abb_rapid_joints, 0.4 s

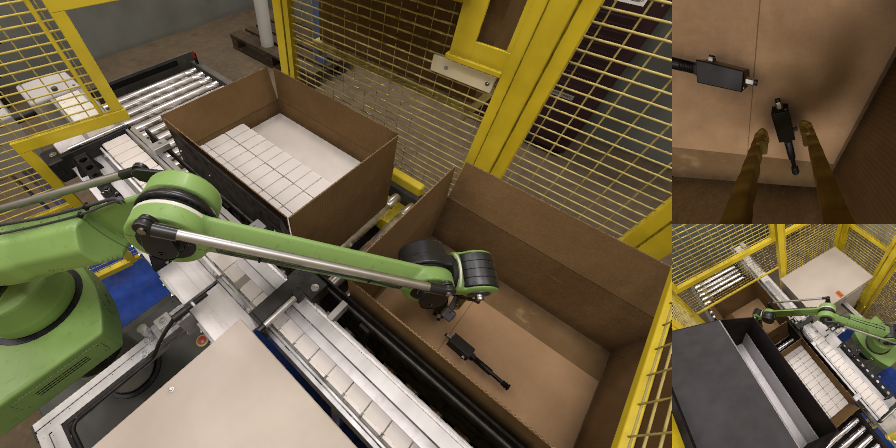R joints 48 71 110 13 85 -71, 776 -719 707, 21 9 -97, -39 92 0, 48. Torso joints 137. Camera 310 -747 1515, 45 42 -79, 68 -73 0
MoveAbsJ [47.5,71.2,110.5,12.9,85.1,-70.9], vmax, fine, tool0;
g_MoveTo 47.9;
Set_torso [136.6];

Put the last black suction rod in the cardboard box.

MoveAbsJ [47.7,65.3,107.4,14.1,83.9,-71.9], vmax, fine, tool0;
